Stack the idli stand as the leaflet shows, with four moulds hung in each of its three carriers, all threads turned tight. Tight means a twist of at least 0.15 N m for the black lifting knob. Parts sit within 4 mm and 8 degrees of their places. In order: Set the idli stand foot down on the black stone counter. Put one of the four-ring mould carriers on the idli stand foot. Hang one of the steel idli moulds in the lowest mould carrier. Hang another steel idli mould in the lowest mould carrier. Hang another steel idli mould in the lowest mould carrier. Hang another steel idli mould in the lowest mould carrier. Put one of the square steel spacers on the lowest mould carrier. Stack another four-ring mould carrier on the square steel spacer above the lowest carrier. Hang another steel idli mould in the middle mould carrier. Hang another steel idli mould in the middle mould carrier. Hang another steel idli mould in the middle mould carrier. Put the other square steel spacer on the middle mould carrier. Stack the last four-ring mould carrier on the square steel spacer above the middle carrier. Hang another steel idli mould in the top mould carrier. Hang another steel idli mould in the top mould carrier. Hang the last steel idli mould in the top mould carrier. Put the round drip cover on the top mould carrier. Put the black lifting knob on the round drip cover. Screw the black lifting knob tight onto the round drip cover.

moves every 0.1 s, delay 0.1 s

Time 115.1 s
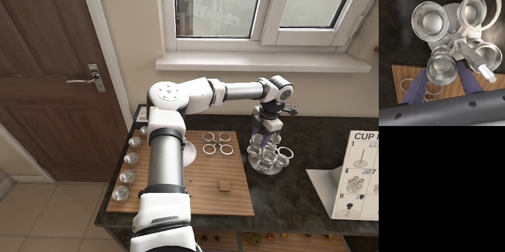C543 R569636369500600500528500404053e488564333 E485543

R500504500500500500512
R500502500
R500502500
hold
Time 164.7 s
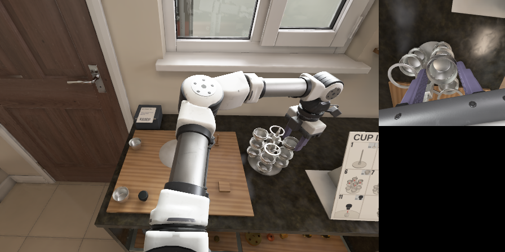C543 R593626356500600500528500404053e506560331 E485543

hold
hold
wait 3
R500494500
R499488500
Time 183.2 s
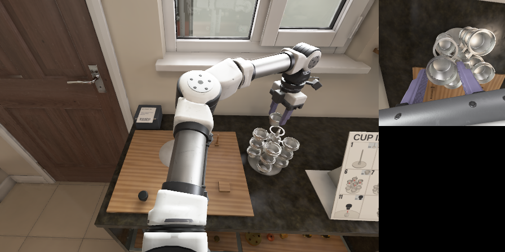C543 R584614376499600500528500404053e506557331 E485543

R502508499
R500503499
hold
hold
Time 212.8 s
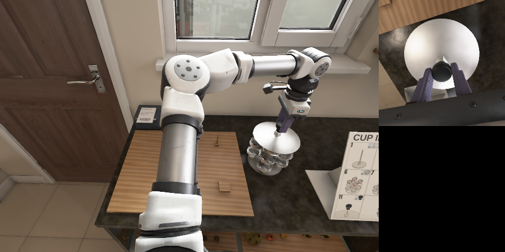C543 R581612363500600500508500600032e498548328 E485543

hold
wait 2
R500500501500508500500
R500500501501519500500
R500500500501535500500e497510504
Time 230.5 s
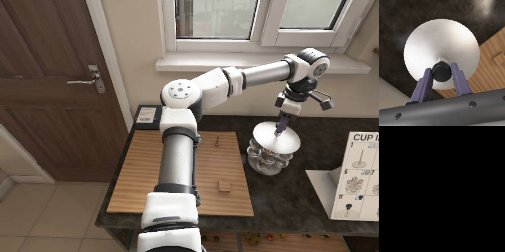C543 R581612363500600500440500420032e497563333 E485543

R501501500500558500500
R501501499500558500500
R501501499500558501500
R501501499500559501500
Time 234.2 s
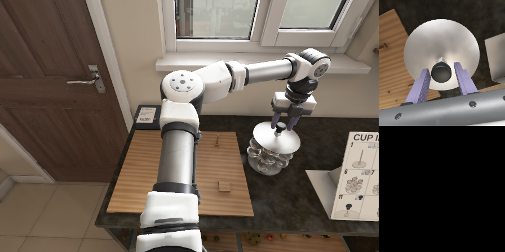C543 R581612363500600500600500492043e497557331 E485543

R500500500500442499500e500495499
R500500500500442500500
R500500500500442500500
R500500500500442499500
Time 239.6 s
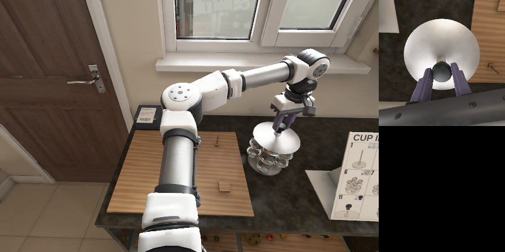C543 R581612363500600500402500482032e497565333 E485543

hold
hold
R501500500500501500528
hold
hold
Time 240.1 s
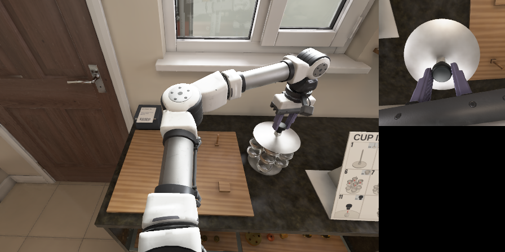C543 R581612363500600500401500488032e497566333 E485543

hold
hold
hold
hold
R499495500
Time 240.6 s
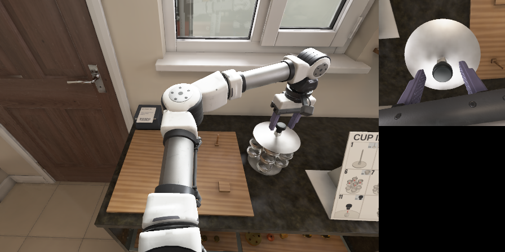C543 R581612363500600500401500489060e497566333 E485543

R499489499
R499479499
R499473497
R496469493
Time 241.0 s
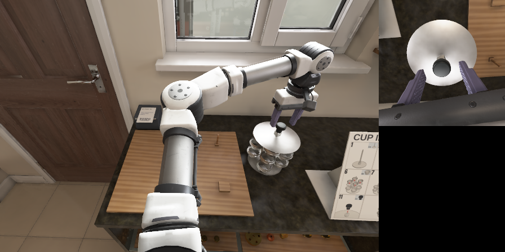C543 R581606363500600500401500489060e497564333 E485543

R492470489
R487472483
R484475478
R482478474
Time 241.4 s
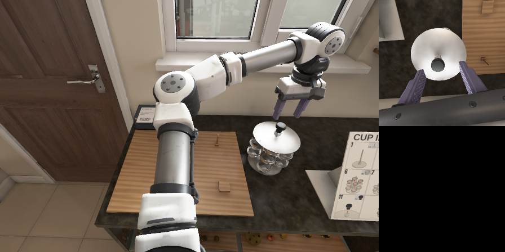C543 R577594357500600500401500489060e494557331 E485543

R481481474
R483484477
R487487481
R491492487
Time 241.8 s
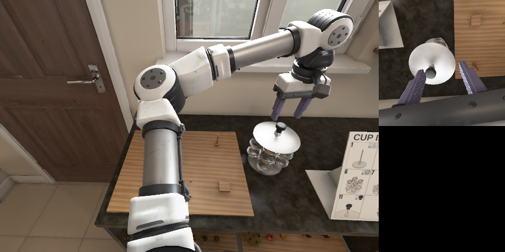C543 R570587348500600500401501489060e486553330 E485543

R494495492
hold
R500499499
hold
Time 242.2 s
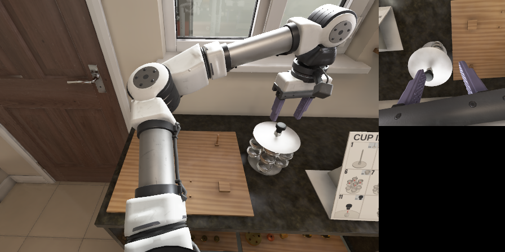C543 R568585345500600500401500489060e483552329 E485543

hold
hold
hold
hold
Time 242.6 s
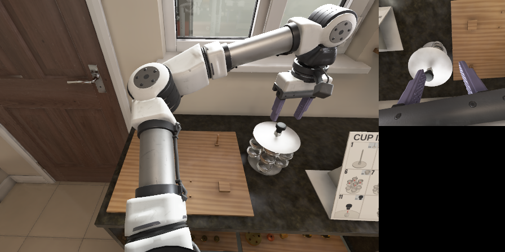C543 R568585345500600500401500489060e483552329 E485543

hold
hold
hold
hold
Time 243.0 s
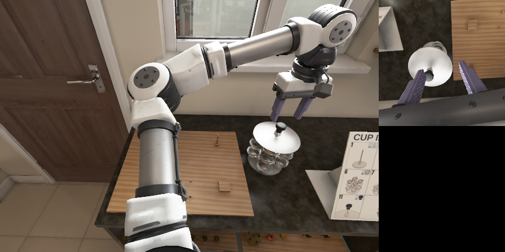C543 R568585345500600500401500489060e483552329 E485543

done
